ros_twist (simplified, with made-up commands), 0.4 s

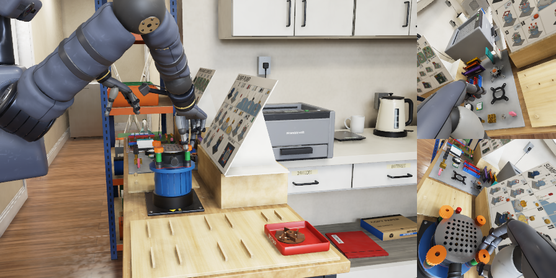R 499 -133 193, 3 3 -100, 73 68 4, 18, tips 13 29 124, 24 62 126, 6 62 125, -10 42 56, -22 42 51. L 472 306 240, 0 0 -100, -100 0 0, 96, tips 15 12 123, 21 -106 124, 4 -106 125, -13 -107 122, -28 -104 102. Base. Camera -62 -1149 446, 52 83 -20, 85 -53 -1

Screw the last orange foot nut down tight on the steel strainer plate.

right_twist: {linear: {x: -0.001, y: 0.000, z: -0.002}, angular: {x: -0.01, y: 0.00, z: -1.00}}
right_gripper: {position: 0.003}
right_thumb: {thumb_x: 0.004, thumb_y: 0.000, thumb_z: -0.001}
right_index: {index_x: 0.000, index_y: 0.000, index_z: 0.000}
right_middle: {middle_x: 0.000, middle_y: 0.000, middle_z: 0.000}
right_ring: {ring_x: 0.000, ring_y: 0.000, ring_z: 0.000}
right_little: {little_x: 0.000, little_y: 0.000, little_z: 0.000}
left_twist: {linear: {x: 0.000, y: 0.000, z: 0.000}, angular: {x: 0.00, y: 0.00, z: 0.00}}
left_gripper: {position: 0.096}
left_thumb: {thumb_x: 0.000, thumb_y: 0.000, thumb_z: 0.000}
left_index: {index_x: 0.000, index_y: 0.000, index_z: 0.000}
left_middle: {middle_x: 0.000, middle_y: 0.000, middle_z: 0.000}
left_ring: {ring_x: 0.000, ring_y: 0.000, ring_z: 0.000}
left_little: {little_x: 0.000, little_y: 0.000, little_z: 0.000}
cmd_vel: {linear: {x: 0.000, y: 0.000}, angular: {z: 0.000}}
